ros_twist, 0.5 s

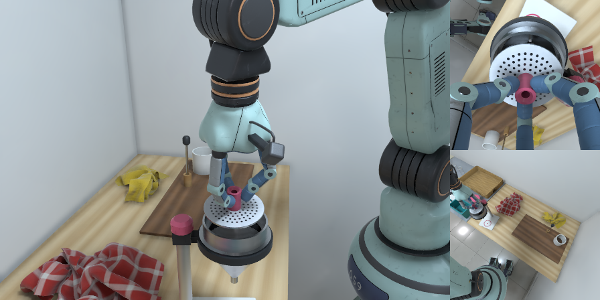R 398 106 284, -5 -13 -99, 96 -29 -1, 15, tips 0 -15 145, 13 7 145, -14 8 145. Base. Camera 519 531 535, -22 -90 -38, -97 24 0

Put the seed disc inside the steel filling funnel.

twist: {linear: {x: 0.000, y: 0.007, z: -0.026}, angular: {x: 0.00, y: 0.00, z: 0.00}}
gripper: {position: 0.000}
thumb: {thumb_x: 0.000, thumb_y: 0.000, thumb_z: 0.000}
index: {index_x: 0.000, index_y: 0.000, index_z: 0.000}
middle: {middle_x: 0.000, middle_y: 0.000, middle_z: 0.000}
cmd_vel: {linear: {x: 0.000, y: 0.000}, angular: {z: 0.000}}
